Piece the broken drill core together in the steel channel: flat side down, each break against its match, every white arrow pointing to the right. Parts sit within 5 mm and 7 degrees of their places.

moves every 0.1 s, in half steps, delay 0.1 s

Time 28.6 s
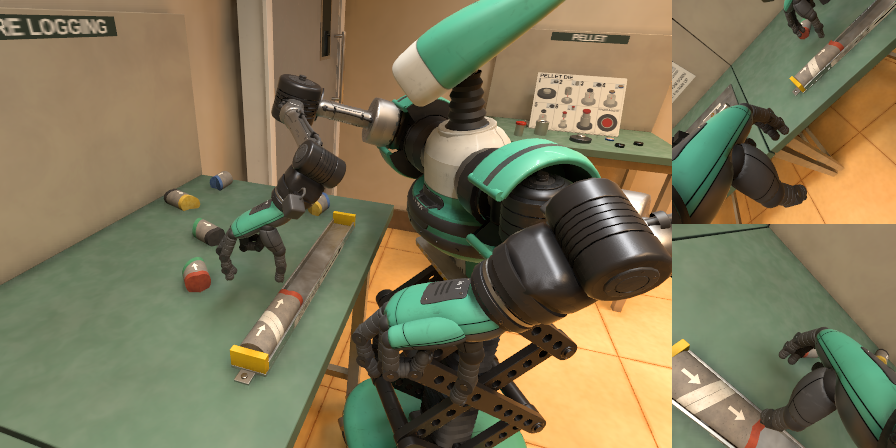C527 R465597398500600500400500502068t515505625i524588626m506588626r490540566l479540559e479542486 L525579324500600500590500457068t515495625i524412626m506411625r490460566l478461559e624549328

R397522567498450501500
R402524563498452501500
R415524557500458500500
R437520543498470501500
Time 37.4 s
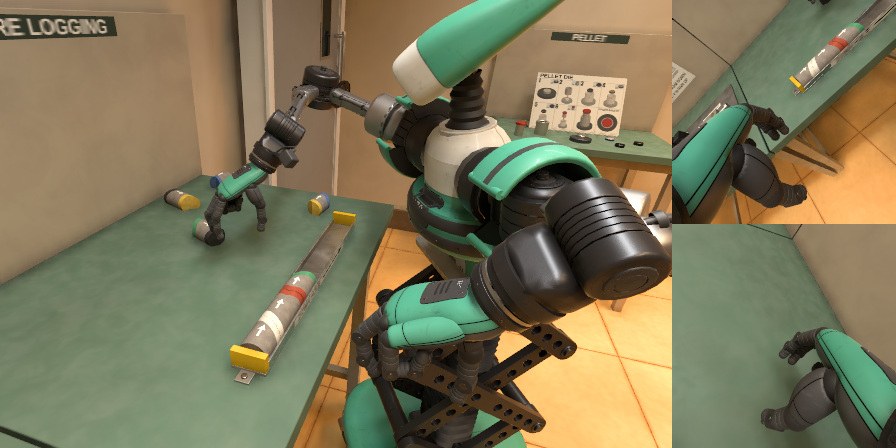C527 R451598439502600501411502455068t515505625i524588625m506588625r490540566l479539559e495545535 L525579324500600500590500457068t515495625i524412626m506411625r490460566l478461559e624549328

R414524584498448501500
R421526578498452501500
R439518559498464501500
R460512537500476503500
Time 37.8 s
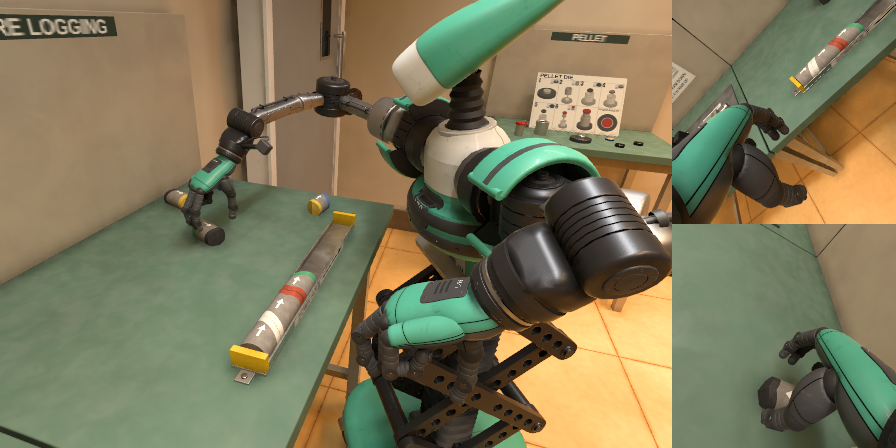C527 R433603456501600500432501427068t515505625i524588625m506588625r490540566l479539559e499551542 L525579324500600500590500457068t515495625i524412626m506411625r490460566l478461559e624549328

R481506518501488502500
hold
hold
hold
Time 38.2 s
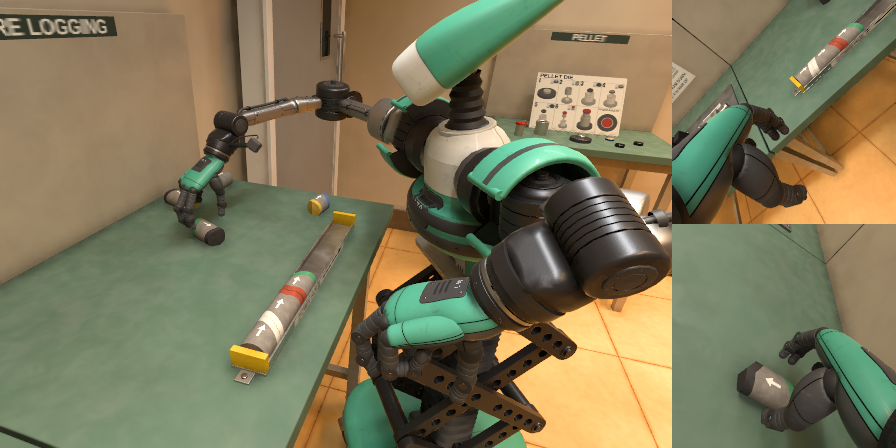C527 R430604460501600500437501422068t515505625i524588625m506588625r490540566l479539559e499552542 L525579324500600500590500457068t515495625i524412626m506411625r490460566l478461559e624549328

hold
hold
R502508499498498501500t500504500i500495500m500495500
R503518500
R501528502498498501500t500504500i500495500m500495500
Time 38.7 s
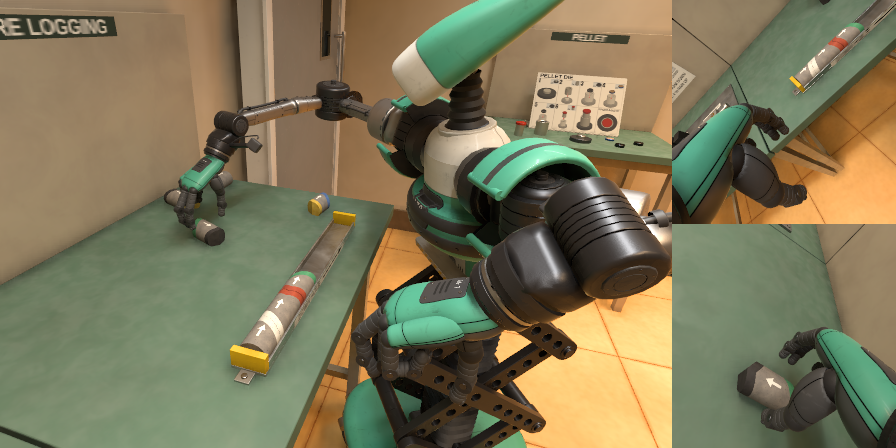C527 R430605459500600500438500422064t515507625i524586625m506586625r490540566l479539559e499552542 L525579324500600500590500457068t515495625i524412626m506411625r490460566l478461559e624549328

R500532500t500504500i500495500m500495500
R500528500t500504500i500495500m500495500
R500522500t500504500i500495500m500495500
R501512502t500504500i500495500m500495500
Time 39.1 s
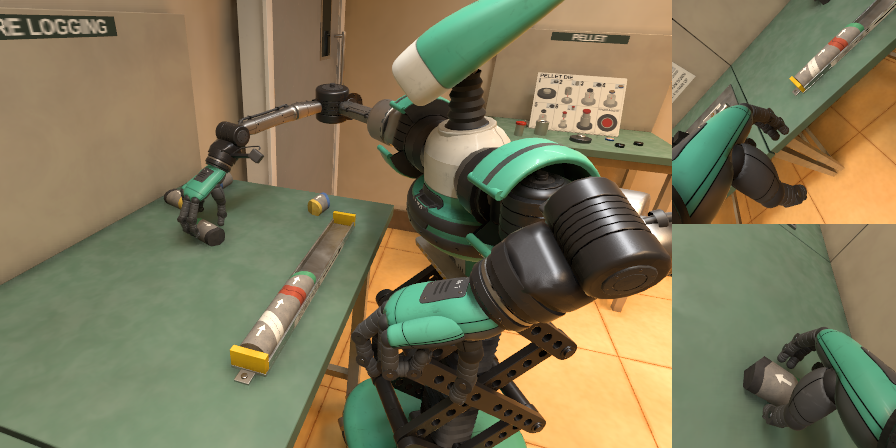C527 R430611459500600499439499421053t515512625i524580625m506579626r490540566l479539559e499554542 L525579324500600500590500457068t515495625i524412626m506411625r490460566l478461559e624549328

R500506500t500504500i500495500m500495500
Rt500504500i500495500m500498500
Rt500504500i500501500m500501500
R501500502t500501500i500499500m500499500
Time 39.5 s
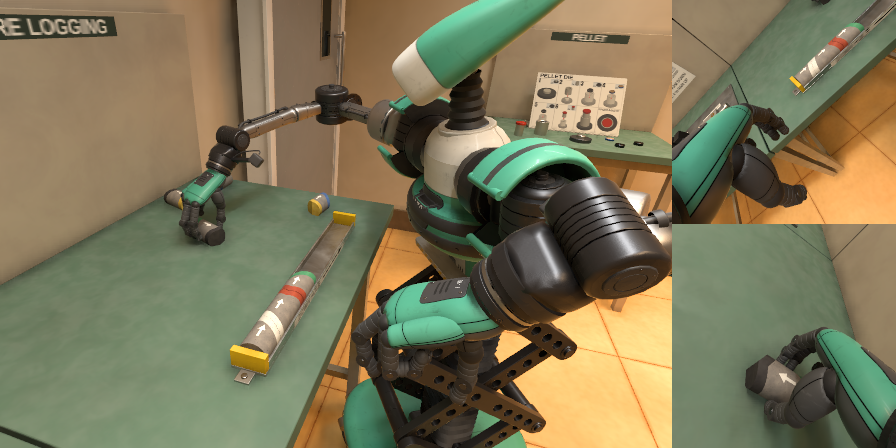C527 R430613459500600499438499421045t515515625i524575626m506576626r490540566l479539559e499554542 L525579324500600500590500457068t515495625i524412626m506411625r490460566l478461559e624549328

Rt501511498i499494499m500493498r500500499l500500499
Rt501521496i499487498m500488497r500500497l500500497
Rt502528493i499484496m500485495l501500497
Ri499485497r500500497
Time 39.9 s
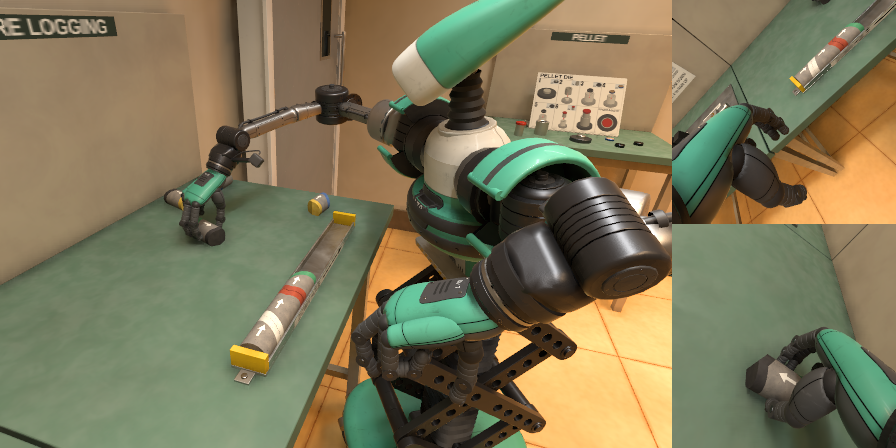C527 R430613459500600499438499421042t515518624i524574625m506575625r490540564l478539557e499554542 L525579324500600500590500457068t515495625i524412626m506411625r490460566l478461559e624549328

Rt502528493i498484497m499485496r500500497l501501498
R500496500m499485496l501501498
R500480500r500500497l500500498
R500460500503500500500t503529492r500500497l500500498e503480500
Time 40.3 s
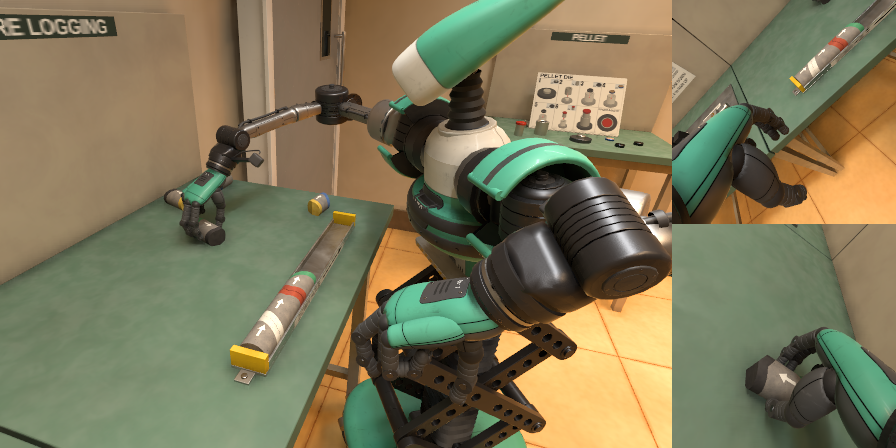C527 R430612460500600500438500421041t515517624i523574626m506574625r490540561l479540555e499554542 L525579324500600500590500457068t515495625i524412626m506411625r490460566l478461559e624549328

R500432500
R503418498500498500500r500501497l500501498
R512428493500490500500
R523448484500478500500
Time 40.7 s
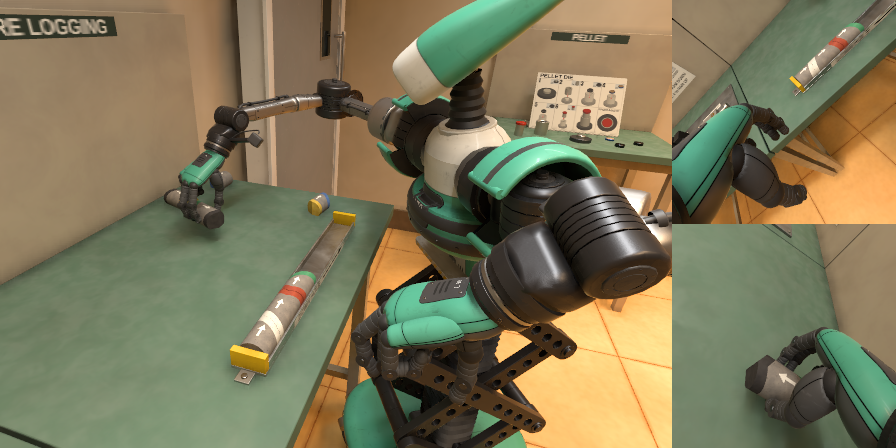C527 R431597459500600500442500418041t515518624i523574626m506574626r490541557l478541552e500550542 L525579324500600500590500457068t515495625i524412626m506411625r490460566l478461559e624549328

R546472471500458500500t502529492r500501499l500501499
R569488458499438498500
R587496449499424498500e488500489
R594498445499418498500r500501499
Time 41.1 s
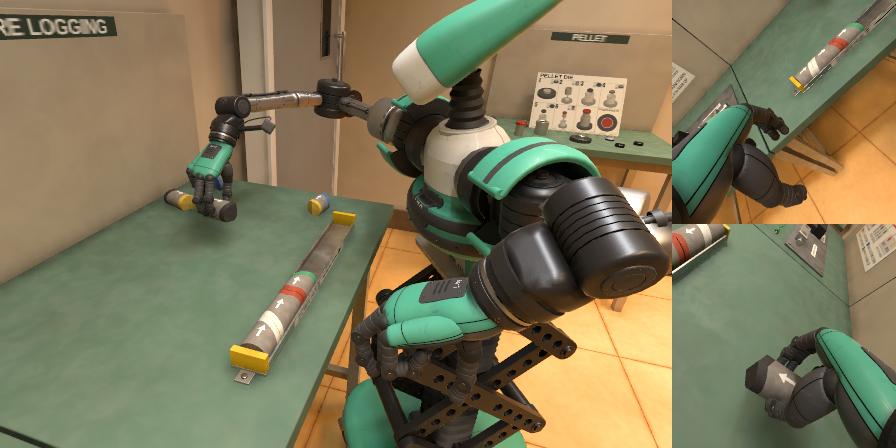C527 R444595451500600500477500403041t515518624i523574626m506574626r490542557l478542551e498550541 L525579324500600500590500457068t515495625i524412626m506411625r490460566l478461559e624549328

R596498444500414500500
R598500443500414497500
R596500441500414497500e460498450
R598502443499414498500e457498440
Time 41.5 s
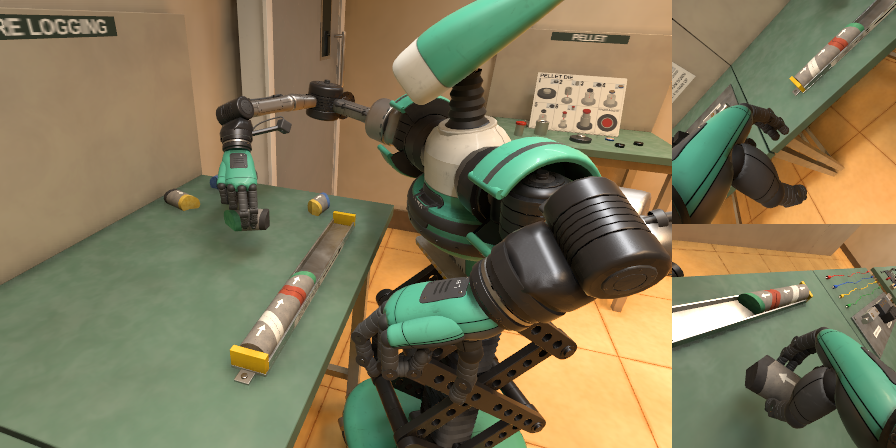C527 R463595440500600501537501407041t515518624i523574626m506574626r490542556l478542551e492551533 L525579324500600500590500457068t515495625i524412626m506411625r490460566l478461559e624549328

R598506443499414498500e456502432
R598510443500414497500e455506421
R593516446500418497500e458506416
R584516451499426498500e464510413
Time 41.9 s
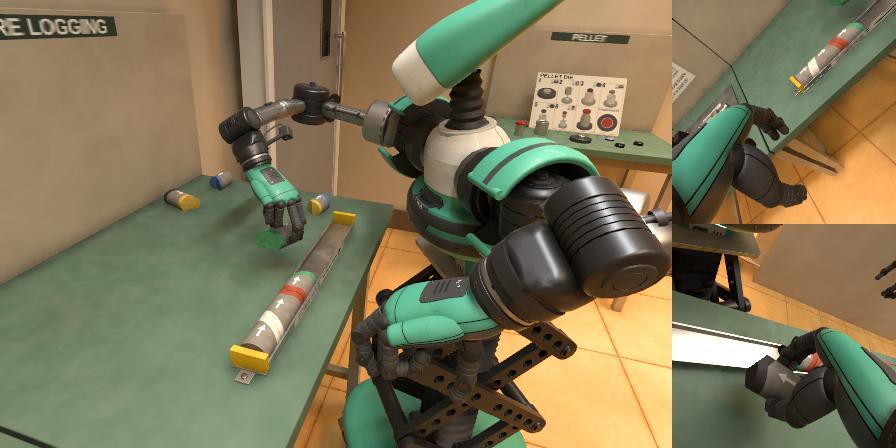C527 R483597428500600501584501445041t515518624i523574626m506574626r490542556l478542551e483551518 L525579324500600500590500457068t515495625i524412626m506411625r490460566l478461559e624549328

R563512463500446500500e476506432
R538506477500466500500e487502454
R518502491499484498500
hold
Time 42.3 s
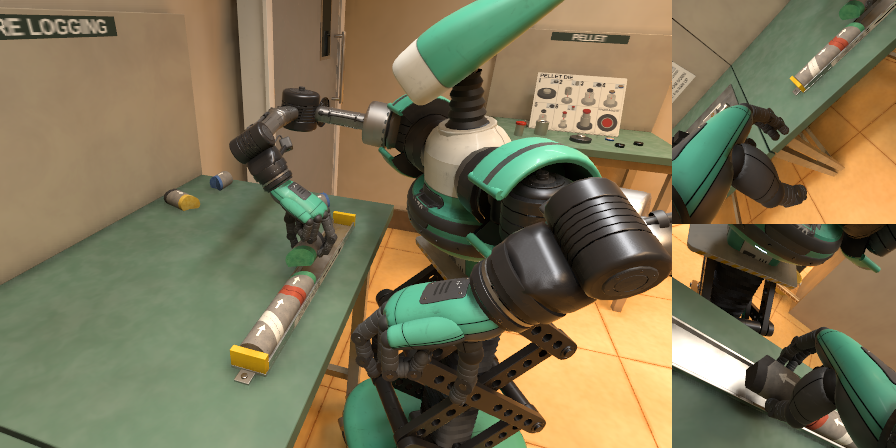C527 R492600422500600500596500471041t515518624i523574626m506574626r490542556l478542551e479552507 L525579324500600500590500457068t515495625i524412626m506411625r490460566l478461559e624549328

Rt501529492i499484496r499501500
hold
hold
R501502502500498500500
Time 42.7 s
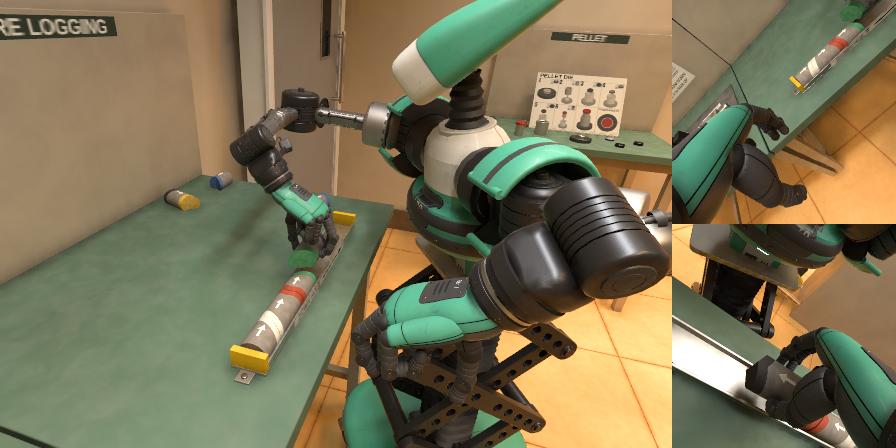C527 R492600422500600500596500471041t514518624i524574626m506574626r490543556l478542551e479553508 L525579324500600500590500457068t515495625i524412626m506411625r490460566l478461559e624549328

R501510504500496500500
R501520504
R500526503
R500528500
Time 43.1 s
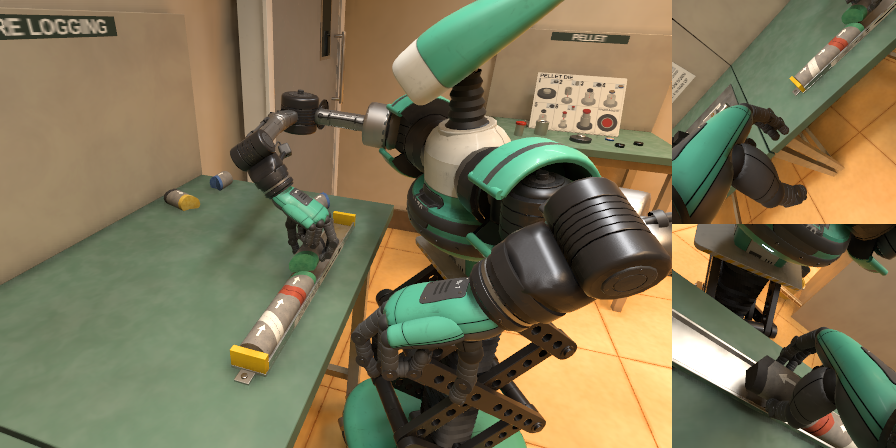C527 R492604423500600500596500473041t514518624i524574626m506574626r490543556l478542551e479555508 L525579324500600500590500457068t515495625i524412626m506411625r490460566l478461559e624549328

R500528500
R500522500
R500516500e499500498
R500508497
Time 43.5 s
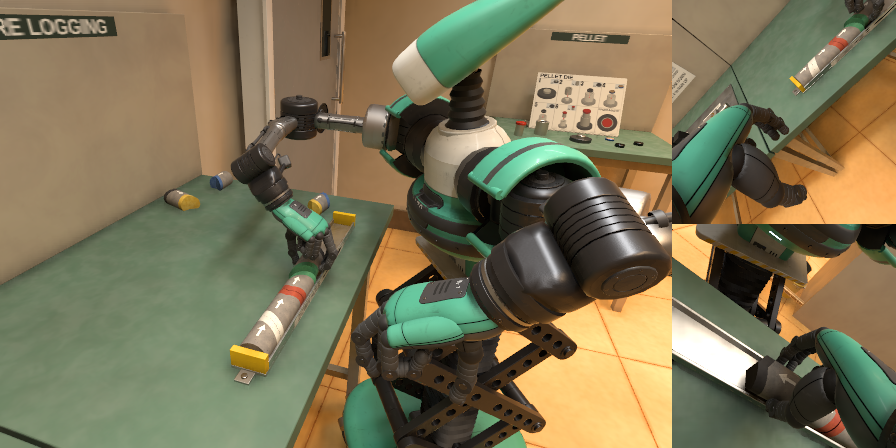C527 R492609423501600500596500473041t514518624i524574626m506574626r490543556l478542551e479557507 L525579324500600500590500457068t515495625i524412626m506411625r490460566l478461559e624549328

R500504497
R499500496
R499500496
hold
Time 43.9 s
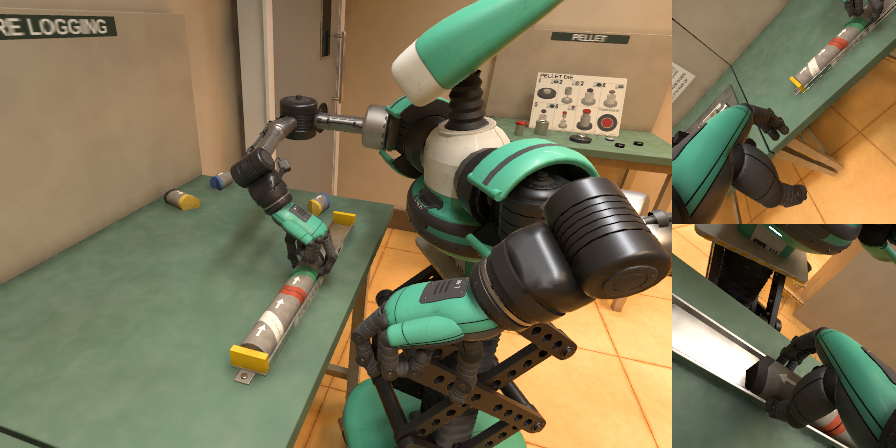C527 R492610422500600500596500473041t514518624i524574626m506574626r490543556l478542551e479557507 L525579324500600500590500457068t515495625i524412626m506411625r490460566l478461559e624550328

hold
R502502499t502522495i499489497m500489496
Rt501508499i500496499m500496499
Rt500499500i500501500m500501500
R500502500501500502500i500502501m500502501
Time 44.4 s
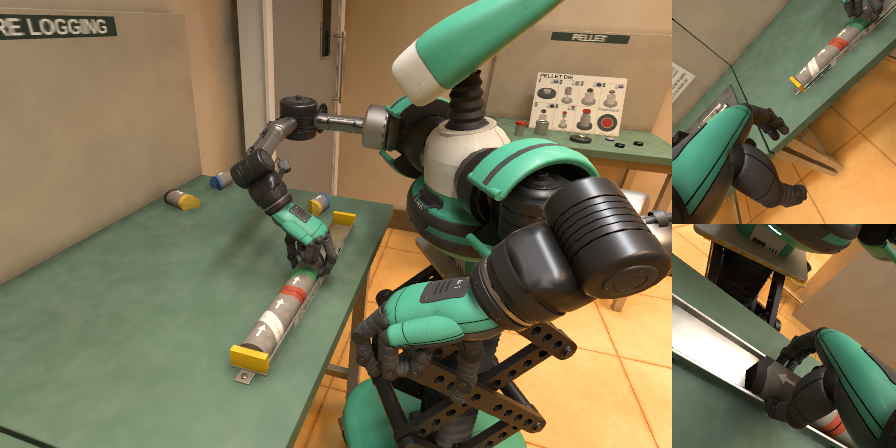C527 R492610422501600500596499473042t515516624i524573625m507573625r490543556l478542551e479557506 L525579324500600500590500457068t515495625i524412626m506411625r490460566l478461559e624549328

Rt499499500i500503501m500503501
Rt500498500i500503500m500504501
Rt500495500i500505500m500508501r500499501l500499501
Rt500494499i500506499m500511500r500500503l500498504
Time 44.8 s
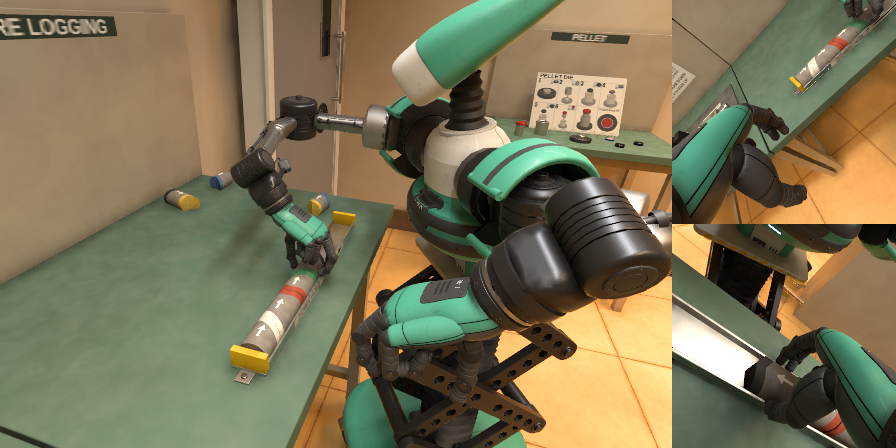C527 R492610422500600500596500473046t515514624i524577626m506574625r490543556l478542551e479557506 L525579324500600500590500457068t515495625i524412626m506411625r490460566l478461559e624549328

Rt500497500m500512500r500498506l500499503
Rt500501500i500501500m500504500r500499504l501498503
R500490500t500497500i500505500m500503500r501497504l501499504
R500476500t500495500i500506500m500503500r500498503l501499504
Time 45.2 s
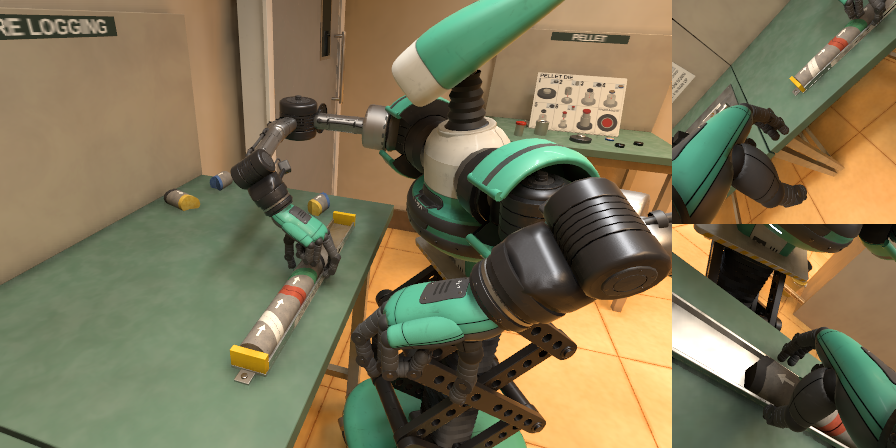C527 R492611422500600500596500473057t515511624i524582625m506585625r490541561l478539555e479557506 L525579324500600500590500457068t515495625i524412626m506411625r490460566l478461559e624550328

R497458502i500506500r500499503
R492446509500504500500
R472446525500518500500r500501502l500500501e511478533
R448458547500532500500e519480556
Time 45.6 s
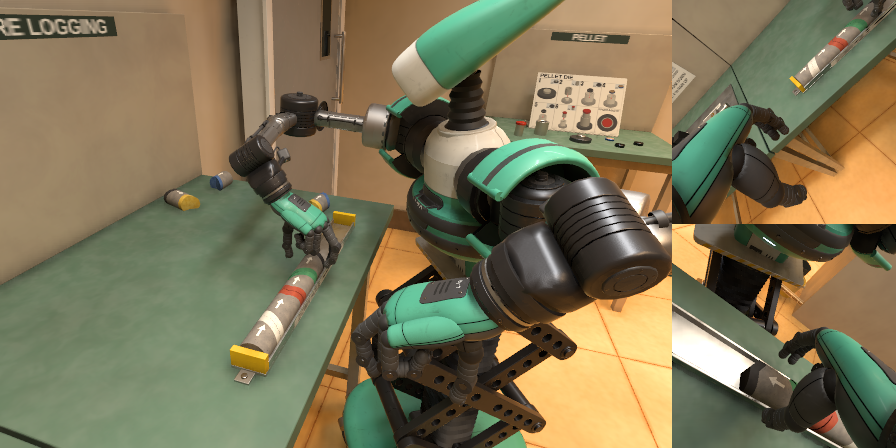C527 R491602423500600500596500471067t514506624i524588625m507588625r490540565l479539559e480553509 L525579324500600500590500457068t515495625i524412626m506411625r490460566l478461559e624549328

R424474565500544500500e530490579
R410490579500552500500e536500584
R403498587500558500500e542506584
R402500589500560500500e542502572
